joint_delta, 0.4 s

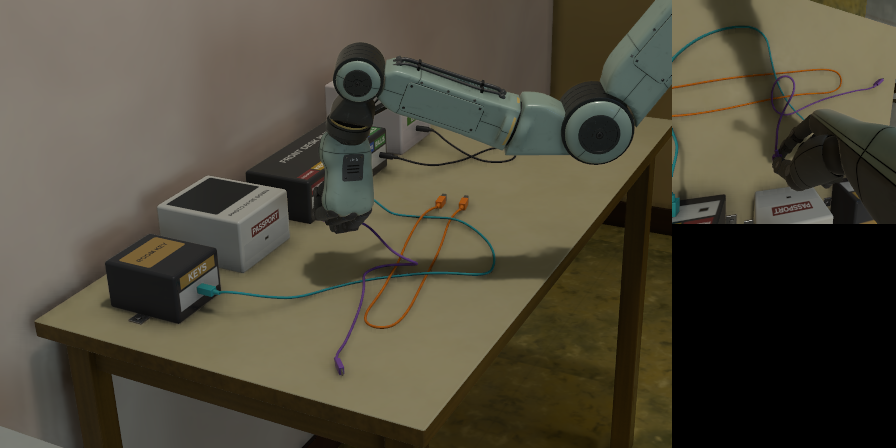R joints 7 30 81 -6 -97 -120, 697 -145 88, 38 -66 -65, -14 65 -75, 0, tips 29 60 144, 28 82 152, 7 49 77, -13 45 71. Torso joints 665. Base. Camera 746 1461 805, -3 -91 -42, -100 6 -5

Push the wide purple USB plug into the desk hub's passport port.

R504494442334561534500t501506497i499490498m500500500r500500500 B500500500
